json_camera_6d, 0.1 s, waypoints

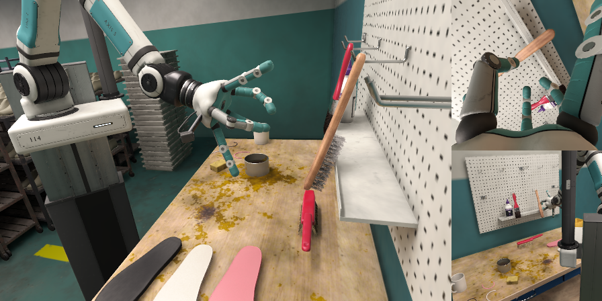R 73 -57 562, 88 39 -26, 41 -36 84, 52, tips 0 -34 147, 113 -36 129, 20 27 146, -20 27 146, -113 -37 129. Camera 550, -10 -91 -39
{"arm": {"position": [0.073, -0.057, 0.562], "rotation": [-0.238, 0.847, 0.475, 0.408, -0.357, 0.841], "gripper": 0.052, "thumb": [0.000, -0.034, 0.147], "index": [0.113, -0.036, 0.129], "middle": [0.020, 0.027, 0.146], "ring": [-0.020, 0.027, 0.146], "little": [-0.113, -0.037, 0.129]}}

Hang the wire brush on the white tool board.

{"arm": {"position": [0.060, -0.064, 0.566], "rotation": [-0.247, 0.847, 0.470, 0.399, -0.353, 0.846], "gripper": 0.053, "thumb": [0.000, -0.035, 0.146], "index": [0.112, -0.037, 0.130], "middle": [0.020, 0.028, 0.146], "ring": [-0.020, 0.028, 0.146], "little": [-0.112, -0.037, 0.129]}}
